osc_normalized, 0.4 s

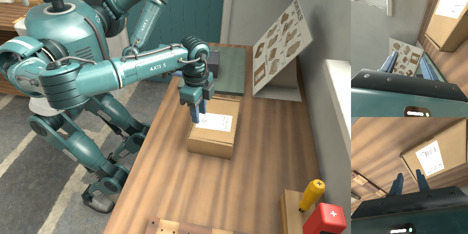R 548 -130 913, 9 1 -100, 19 98 3, 34. L 454 78 934, 95 25 -20, -20 -1 -98, 60. Base. Camera 688 -669 1430, -27 67 -69, 94 34 -4

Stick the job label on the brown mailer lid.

[-0.028, -0.240, 0.178, 0.002, -0.002, 0.007, -0.09, 0.013, 0.096, 0.071, 0.000, 0.000, 0.000, -0.09, 0.000, 0.000, 0.000]
